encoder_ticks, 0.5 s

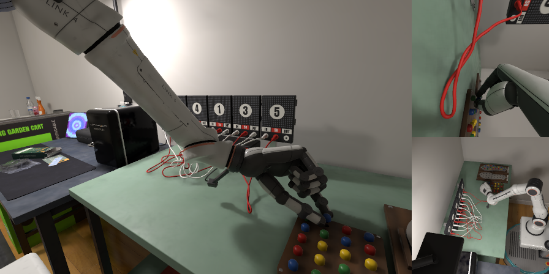R joints 14 16 125 -125 61 66, 550 -358 814, -21 -80 -56, 91 -37 20, 0, tips 19 53 177, 23 82 178, 9 62 95, -14 59 85, -30 57 77. Torso joints 328. Base. Camera 131 -386 1097, 77 58 -28, 59 -81 -6
2205,2234,3466,627,2745,2795,0,19,53,177,23,82,178,9,62,95,-14,59,85,-30,57,77,328,0,0,2048

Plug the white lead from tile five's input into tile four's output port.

2206,2240,3469,619,2747,2806,0,20,58,176,24,77,177,9,62,95,-15,59,85,-30,58,76,328,0,0,2048
